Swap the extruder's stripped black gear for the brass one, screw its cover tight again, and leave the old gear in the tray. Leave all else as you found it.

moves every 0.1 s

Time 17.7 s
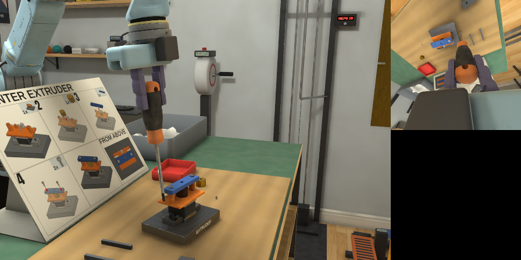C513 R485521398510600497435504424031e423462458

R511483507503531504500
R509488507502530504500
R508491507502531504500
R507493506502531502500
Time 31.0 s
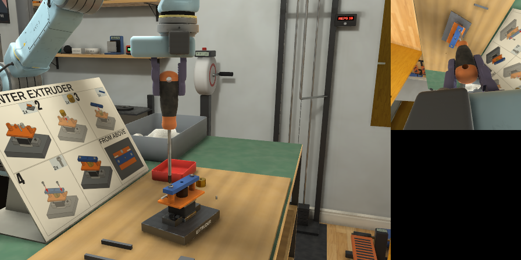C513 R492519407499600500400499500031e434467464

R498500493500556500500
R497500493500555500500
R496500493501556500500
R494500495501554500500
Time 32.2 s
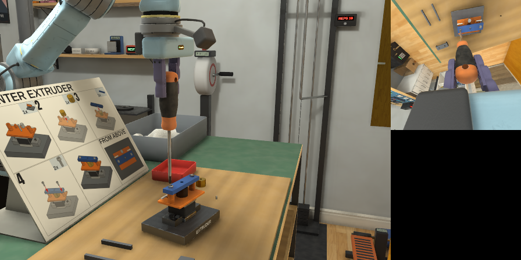C513 R485519404500600500547499588031e439468470

hold
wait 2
R501504500
R502508500500497500500
R504507500500477500500
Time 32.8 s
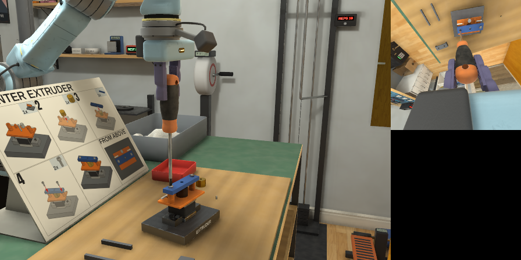C513 R486521404500600501545499589031e439469470

R506503499500455500500
R507502499500446500500
R506502500501446500500
R506502502500447500500
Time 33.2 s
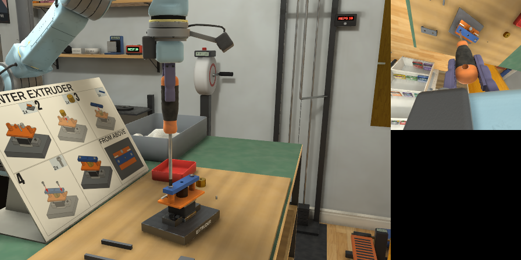C513 R489521404500600500473500596031e437469467

R506502503500447500500
R505502504500446500500
R504502505501444500500
R503502506500443500500
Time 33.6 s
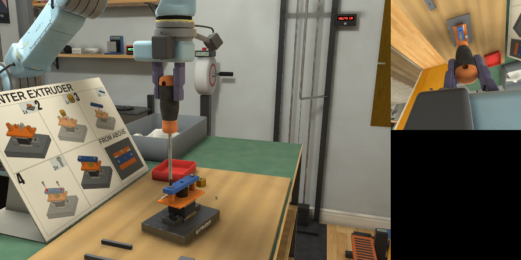C513 R491521405500600500411500546031e435469465

R502502507500444500500
R500502508500443500500
R498502507500445500500
R496502507500444500500
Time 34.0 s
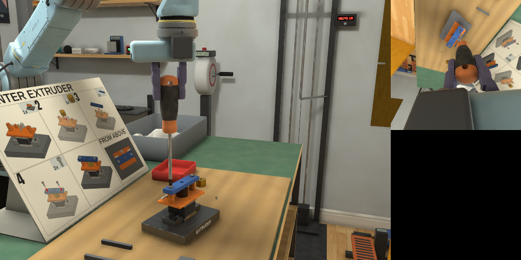C513 R492521408500600500404500473031e432465465

R495502506500444500500
R494502505500445500500
R493502504500445501500
R492501503500446501500e486494492
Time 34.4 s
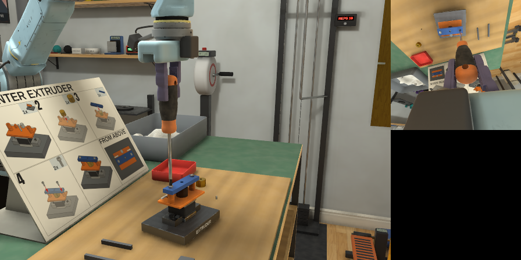C513 R489521411500600500467500406031e427461464

R491501501500448500500
R491501499501448500500
R492501498500448501500
R492501497500448501500
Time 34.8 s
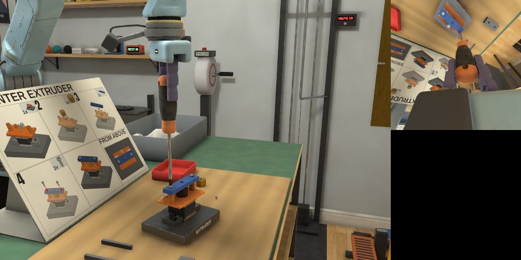C513 R486521411501600499546499411031e421459460

R492501495500450501500
R494501494500451501500
R495500494500455501500
R496496496500472501500
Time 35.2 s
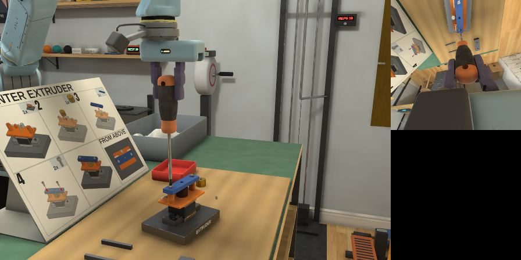C513 R484521409501600500594499466031e417460456

R498493499500495501500
R500493502500520501500
R503497505500539501500
R505499506500548501500
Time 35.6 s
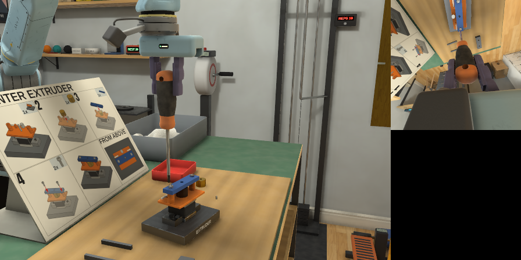C513 R484519409500600500588500453031e418459458

R506500505500550500500
R507500504500551500500
R507500502500552501500
R507500501500552501500
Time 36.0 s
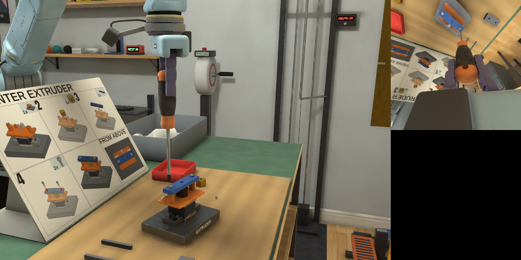C513 R487519411500600500520500402031e423459462

R507500500500552500500
R508500498500554500500
R508500497500555501500
R506501495500554501500
